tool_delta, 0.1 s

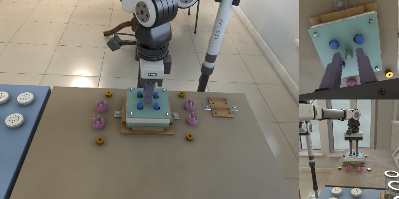R 29 407 444, 1 100 0, -5 0 100, 25. Base. Camera 489, 6 69 72, 100 -8 0

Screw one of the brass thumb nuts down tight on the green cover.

R523516482500500484503
